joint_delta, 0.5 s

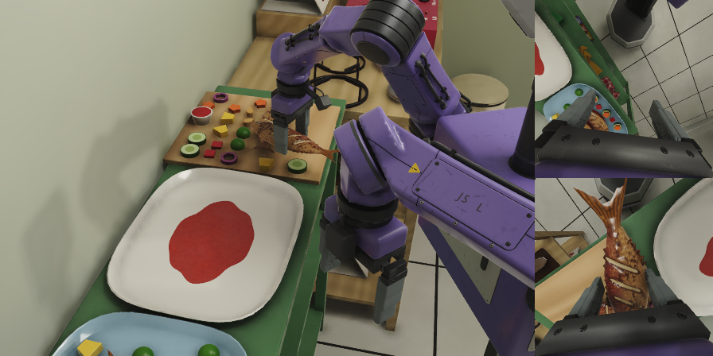R joints 149 -18 -57 129 61 -66 -14, 305 -464 86, 0 0 -100, 73 68 -1, 72. L joints 155 41 62 111 -4 -114 119, 370 140 266, 0 0 -100, -37 93 0, 94. Torso joints 770. Base. Camera 589 638 844, -16 -78 -61, -98 21 0

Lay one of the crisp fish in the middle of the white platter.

R622497733482379553328498 L500501500499501499500500 T499 B500500500
